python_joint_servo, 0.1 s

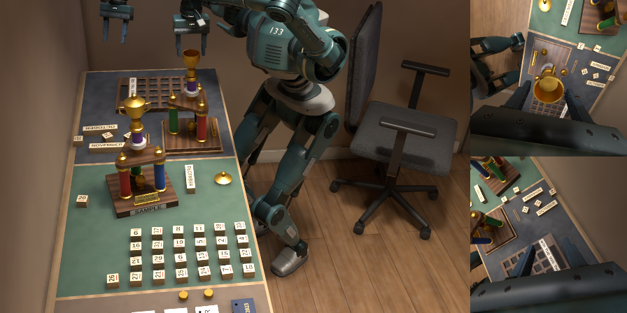R joints 97 81 -77 98 -76 83 -21, 467 -403 276, 36 30 -88, 64 -77 0, 54. L joints 138 1 -110 83 -40 82 131, 377 -62 342, 0 -1 -100, 87 -49 0, 67. Torso joints 331. Base. Camera 1368 1315 1202, -52 -60 -60, -77 63 4
right.servo_j([1.697, 1.412, -1.352, 1.704, -1.319, 1.453, -0.372])
right.gripper.move(0.054)
left.servo_j([2.410, 0.022, -1.917, 1.456, -0.690, 1.439, 2.278])
left.gripper.move(0.067)
torso.move(0.331)
base.move(0.000, 0.000, 0.000)

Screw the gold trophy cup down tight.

right.servo_j([1.697, 1.413, -1.352, 1.705, -1.319, 1.452, -0.372])
left.servo_j([2.414, 0.021, -1.941, 1.480, -0.683, 1.405, 2.366])
